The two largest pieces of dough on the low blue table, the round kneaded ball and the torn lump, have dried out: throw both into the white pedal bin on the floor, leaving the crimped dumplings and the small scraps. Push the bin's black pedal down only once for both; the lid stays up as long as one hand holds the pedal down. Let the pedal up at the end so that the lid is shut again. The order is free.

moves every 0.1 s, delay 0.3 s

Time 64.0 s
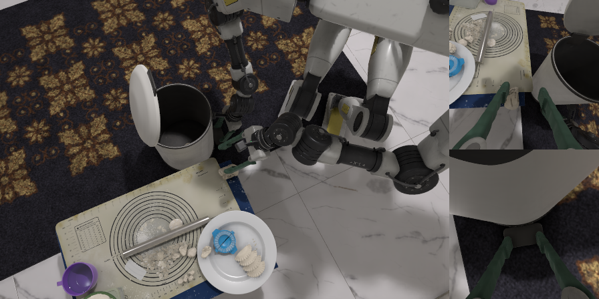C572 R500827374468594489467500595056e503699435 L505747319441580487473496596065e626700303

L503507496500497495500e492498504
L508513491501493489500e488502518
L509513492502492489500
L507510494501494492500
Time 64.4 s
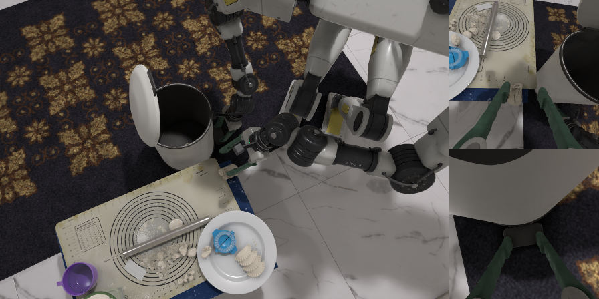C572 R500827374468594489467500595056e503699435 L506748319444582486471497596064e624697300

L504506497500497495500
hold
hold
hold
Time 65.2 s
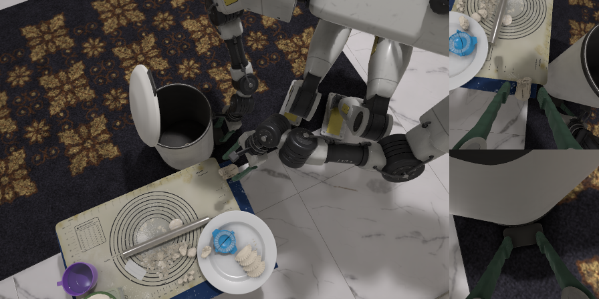C572 R500827374468594489467500595056e503699435 L509754315459590483461500592064e619698307

L500516500
hold
hold
L500501500500500500460
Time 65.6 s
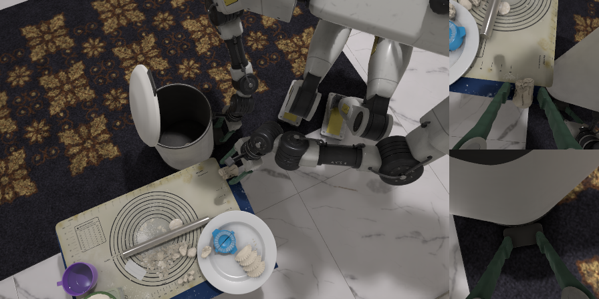C572 R500827374468594489467500595056e503699435 L507767314460590482461501592064e617696306

L500501499500500500460
L500501499500500500460
hold
L499501500500500500468
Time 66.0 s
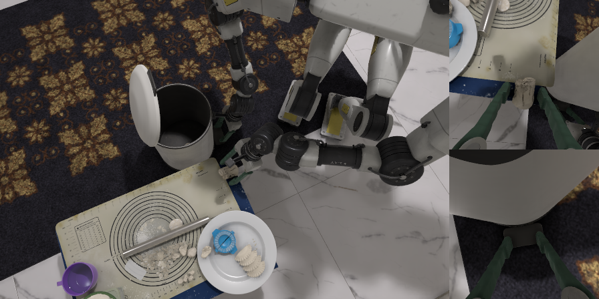C572 R500827374468594489467500595056e503699435 L507768314459590482461500592064e618696306

hold
L500500500
hold
L500499500
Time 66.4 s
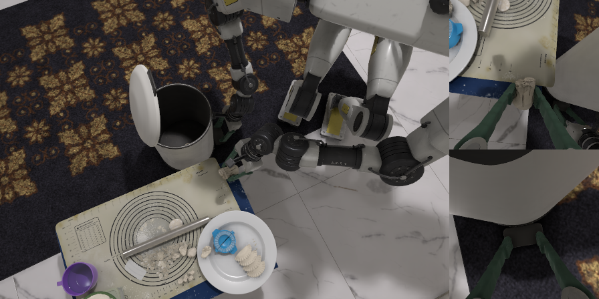C572 R500827374468594489467500595056e503699435 L507768314459589482461500592030e618696305

L500488500500500500497
L500475500500501501500
L502467501500504505500e514504490
L505465502500508510500e524504481
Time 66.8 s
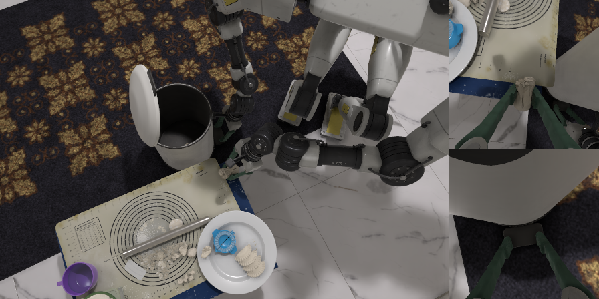C572 R500827374468594489467500595056e503699435 L507765314459589482461500592024e618696305

L504468503499510513500
L500472506499510514494
L495477509499510513500
L491479511499510514500
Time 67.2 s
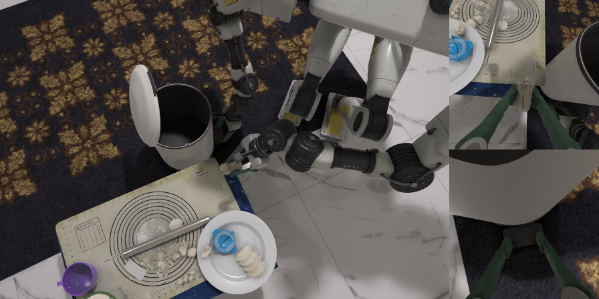C572 R500827374468594489467500595056e503699435 L509750315446583486471497596024e627698298

L489481513499510514500
L487482513499509514500
L484482514499509514500e503492486
L483483515499510514500e501493489
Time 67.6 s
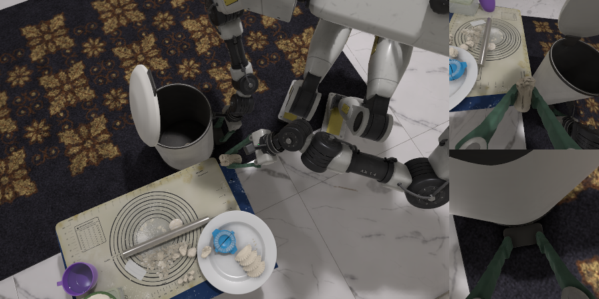C572 R500827374468594489467500595056e503699435 L506741320429570494487494599021e633695289

L482483516498510515500e499496495
L482484518498510515494e497498499
L479484520499510514500e493500503
L477485523499510514500e488500507
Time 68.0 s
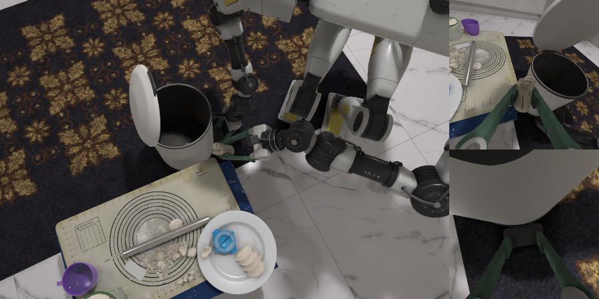C572 R500827374468594489467500595056e503699435 L498733326415553504502495600020e634692285

L474487527500509513500e483500512
L471488530500509512500e478500517
L470492532500508509500e474500521
L471496532501507507500e472498522
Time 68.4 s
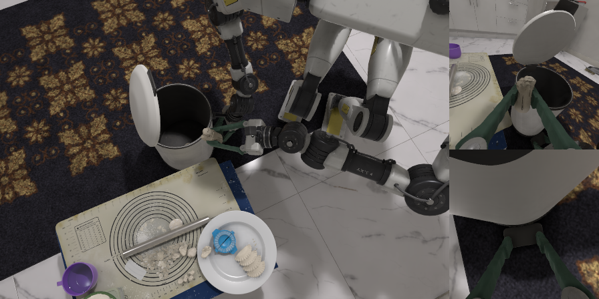C572 R500827374468594489467500595056e503699435 L488726337408534517517498598017e628692288

L472499532501506505496
L473500530501505503508
L477500525501504502500
L484501517
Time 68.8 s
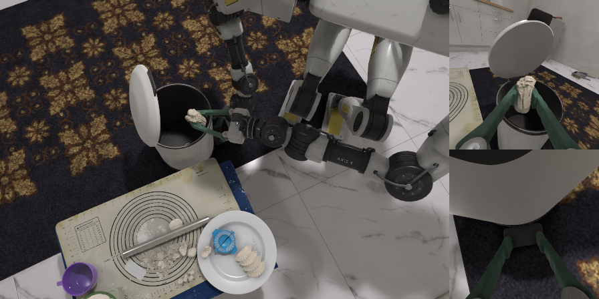C572 R500827374468594489467500595056e503699435 L476724351407523528528500596017e616691297

L492501509500501501500
hold
hold
hold
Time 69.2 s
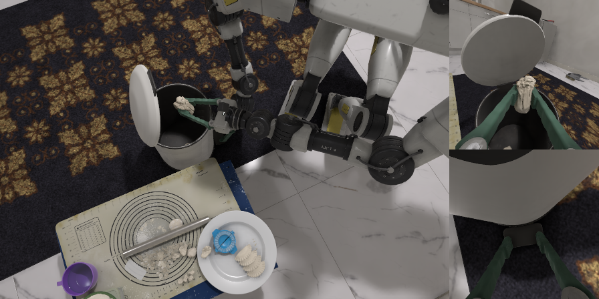C572 R500827374468594489467500595056e503699435 L468724359407520532532500595017e609690306

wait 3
L500501500500500500540
L500501500500500500540
L499501500500500499540
L499500500500500499540
L499500500500500500540
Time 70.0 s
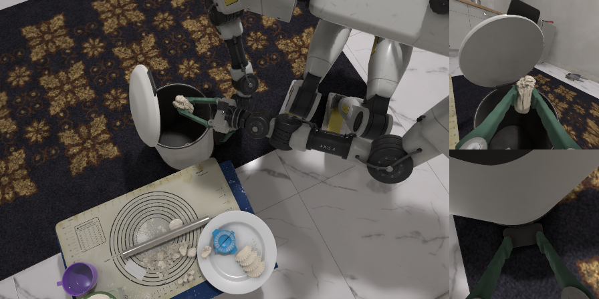C572 R500827374468594489467500595056e503699435 L468724359407520532532501595020e609690306

L500501499
hold
hold
L501501498
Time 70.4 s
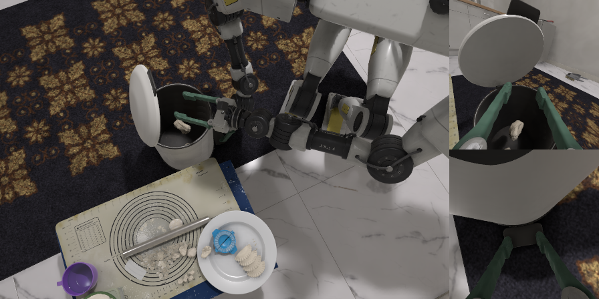C572 R500827374468594489467500595056e503699435 L468724359407520532532501595065e609690306

L508501491500499499500
L516501481499497498500e516502480
L524501472499495497500e524503473
L530502466499494496500e531504471
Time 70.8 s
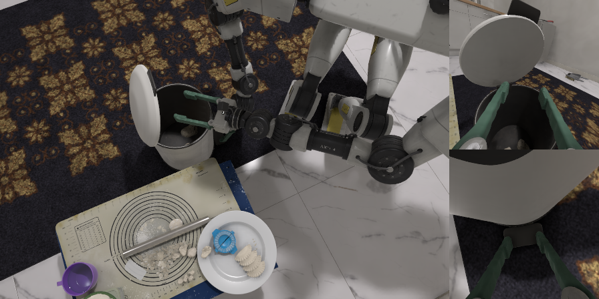C572 R500827374468594489467500595056e503699435 L469724358407520531532500595070e609690305

L532501463499494495500e533502471
L531500463500494494500e532500473
L531500462500493494500e531498475
L530500462499492493500e529496476
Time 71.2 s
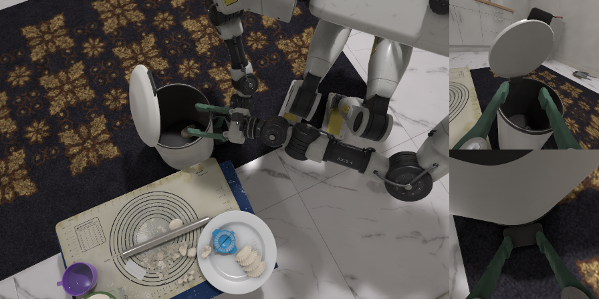C572 R500827374468594489467500595056e503699435 L481724345406526524525501597070e619692295

L529500461499492492500
L529500460499491491500
L529499460499491490500e523491480
L528499462499491490500e519488480
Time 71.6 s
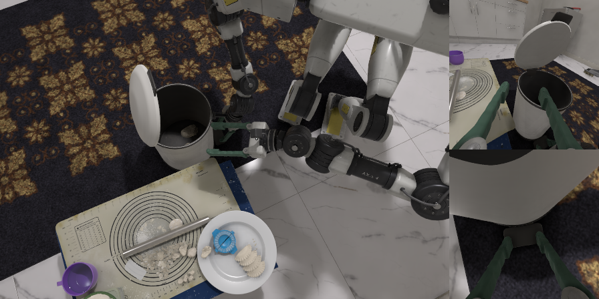C572 R500827374468594489467500595056e503699435 L494723329408536513514500599070e633691283

L522499468500492491500
L516500477500494493500
L507500487
hold
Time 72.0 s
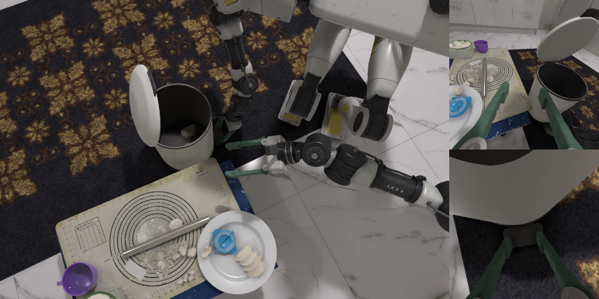C572 R500827374468594489467500595056e503699435 L508723310413550499499500600070e645686273

hold
L500501500
hold
R499504500
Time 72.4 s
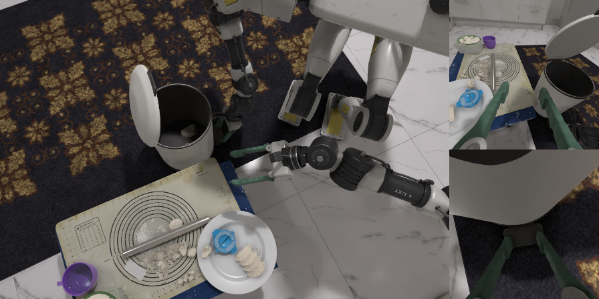C572 R500827374468594489467500595056e503699435 L510723307415552497497500600070e646686272

R499500500
R499495500
R500490500
R500487501
R500487501e492495504
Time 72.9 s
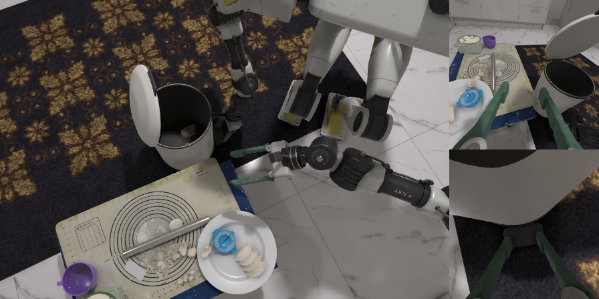C572 R499826374468594489467500595056e502699436 L510723307415552497497500600070e646686272

R501487500
R501488500
R501490500
R500493500500500501540
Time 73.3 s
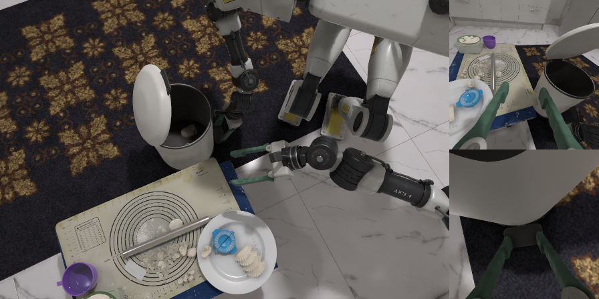C572 R500821374468594489467500595056e499697438 L510723307415552497497500600070e646686272

R500497500500500501540
R500499500500500500540
R500500500500500500540
R500500500500500500540
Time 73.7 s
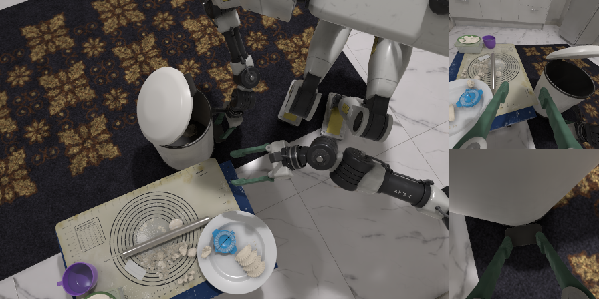C572 R500817374468594489467500595058e499696439 L510723307415552497497500600070e646686272

R500500500500500500534
hold
hold
R499503499
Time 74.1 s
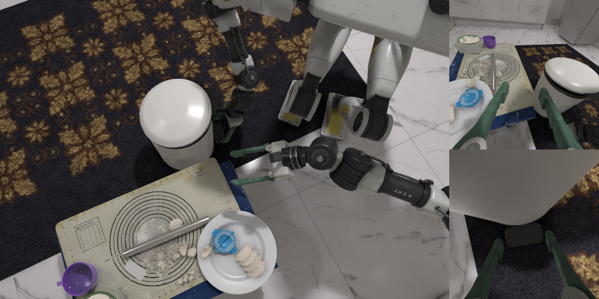C572 R500817374468594489467500595104e499695439 L510723307415552497497500600070e646686272

R497514499
R496523498
R497517499
hold
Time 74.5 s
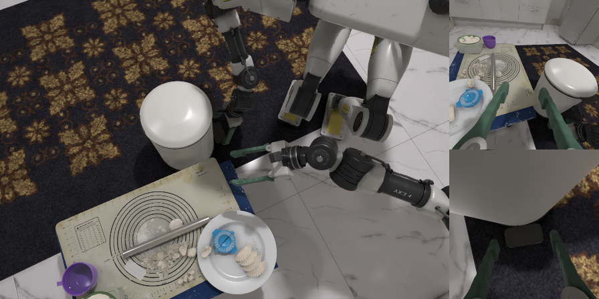C572 R499819374468594489467500595116e499696439 L510723307415552497497500600070e646686272

R500500500
R500500500500500500460
R500500500500500500460
R500500500500500500460
